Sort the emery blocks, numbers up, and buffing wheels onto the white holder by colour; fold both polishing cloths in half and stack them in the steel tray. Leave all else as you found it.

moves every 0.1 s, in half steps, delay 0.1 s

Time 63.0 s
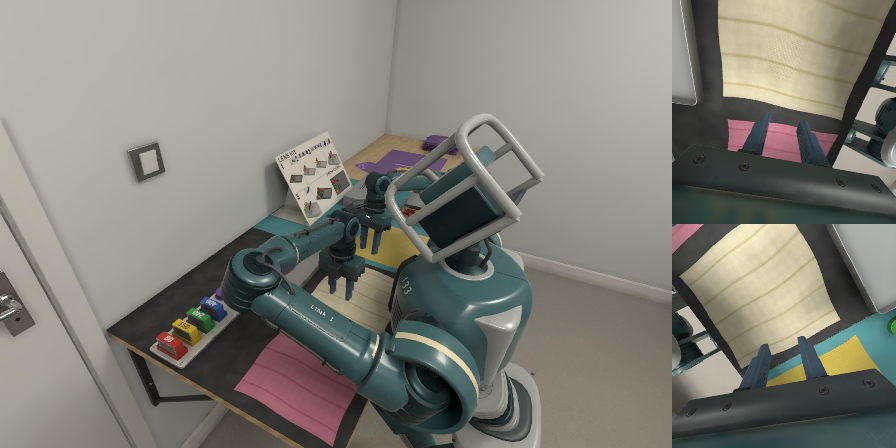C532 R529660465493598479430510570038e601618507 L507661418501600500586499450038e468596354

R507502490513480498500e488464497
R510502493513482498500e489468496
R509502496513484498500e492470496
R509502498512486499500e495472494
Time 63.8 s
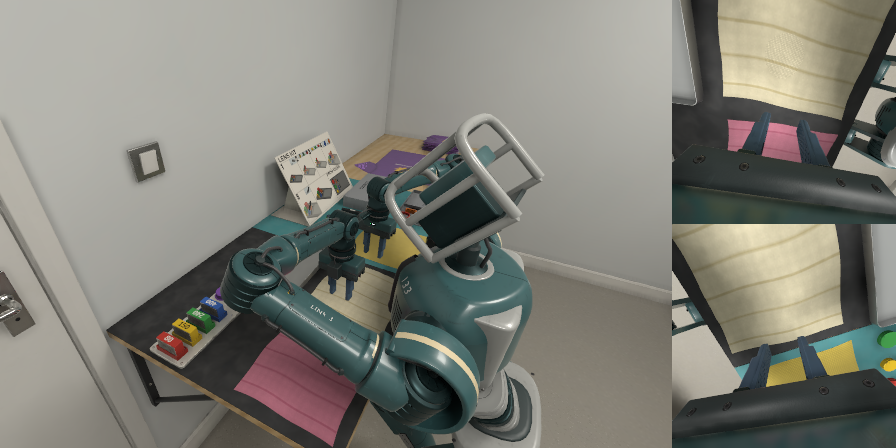C532 R533661463499600496416501554038e597605506 L507661418501600500586499449038e468596354

R505500504506496498500e499486496
R504500502504496499500
hold
hold
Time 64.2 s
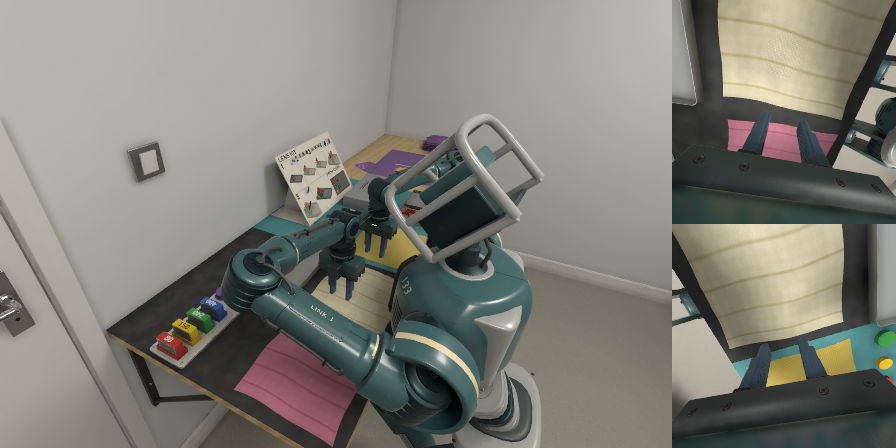C532 R534661464500600500414500551038e597603505 L507661418501600500586499449038e468597354

R504524502 L503522500
R505548504e500532510 L505544504
R506570505500498500500e497548512 L508566507
R505578506e498546511 L509574506501500502500
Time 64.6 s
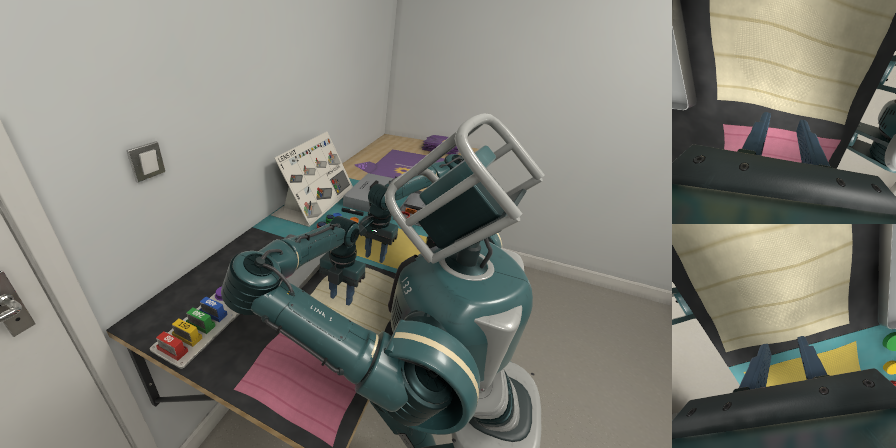C532 R535668464500600500414500551038e597606506 L508668419501600500586499449038e468599356

R506570505500498500500e498540507 L508566504
R504552502e496532505 L504550502
R501538502 L501538502
R500528500 L500530500
